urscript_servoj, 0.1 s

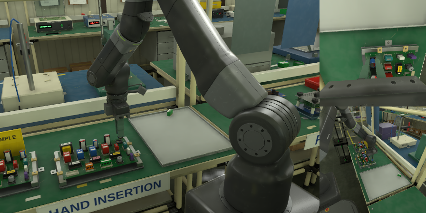R joints -20 51 86 0 43 117, 566 112 66, 0 0 -100, -99 13 0, 14. Torso joints 497. Camera -296 487 588, 77 -48 -42, -53 -85 -1
servoj([-0.3434, 0.8894, 1.4986, -0.0003, 0.7531, 2.0482])
rq_move(222)
set_torso([0.497])

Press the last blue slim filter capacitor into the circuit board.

servoj([-0.3560, 0.8992, 1.4972, -0.0012, 0.7458, 2.0963])
rq_move(255)
